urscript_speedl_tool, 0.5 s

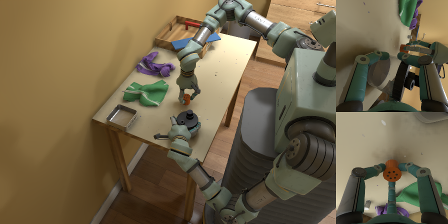R 73 910 896, 0 100 0, -100 0 4, 33, tips 0 -24 146, 22 12 146, -21 12 146. L 35 917 739, 2 42 91, -48 -79 38, 69, tips 0 23 145, 17 -5 143, -77 -40 141. Base. Camera 961, -1 75 66, 100 1 0

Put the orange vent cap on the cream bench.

speedl(in_tool([0.000, 0.001, 0.019, 0.01, 0.00, 0.00]), a=5) # right
rq_move(222) # right
set_thumb([0.000, 0.000, 0.000]) # right
set_index([0.000, 0.000, 0.000]) # right
set_middle([0.000, 0.000, 0.000]) # right
speedl(in_tool([0.000, 0.000, 0.000, 0.00, 0.00, 0.00]), a=5) # left
rq_move(158) # left
set_thumb([0.000, 0.000, 0.000]) # left
set_index([0.000, 0.000, 0.000]) # left
set_middle([0.000, 0.000, 0.000]) # left
set_base([0.000, 0.000, 0.000])
